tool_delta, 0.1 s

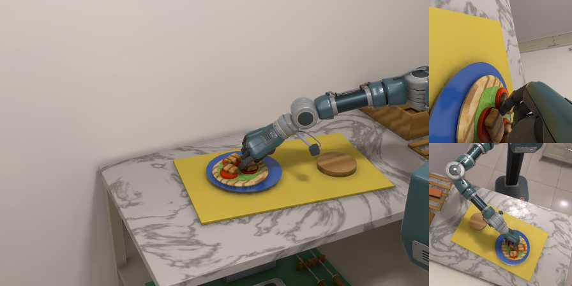R 91 868 1415, -34 82 46, -81 -1 -59, 25, tips 15 21 124, 16 77 126, 6 44 67, -10 42 59, -22 40 54. Base. Camera 920, -1 49 87, 100 1 0

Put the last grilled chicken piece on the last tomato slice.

R500500500500500500504t500496500i500500500m500500505r500499502l500500501 B500500500
